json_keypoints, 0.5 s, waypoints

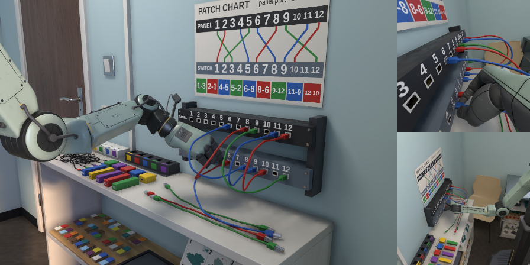R 290 653 121, 25 65 -72, 92 -40 -3, 0, tips 18 43 148, 22 69 150, 8 54 76, -14 52 68. Base. Camera 698 -254 411, -45 87 -20, 89 45 0
{"arm": {"points": [260.1, 575.8, 207.3, 281.2, 657.4, 121.3, 299.6, 649.5, 120.6], "thumb": [17.5, 43.2, 148.0], "index": [21.5, 68.8, 150.3], "middle": [8.0, 53.7, 75.9], "ring": [-13.6, 51.8, 67.8]}, "base": [0.0, 0.0, 0.000]}

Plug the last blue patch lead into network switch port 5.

{"arm": {"points": [265.2, 590.1, 206.0, 285.8, 672.0, 120.2, 304.2, 664.2, 119.5], "thumb": [24.4, 80.3, 130.0], "index": [29.5, 30.4, 129.8], "middle": [8.0, 53.7, 75.3], "ring": [-13.6, 51.9, 67.9]}}
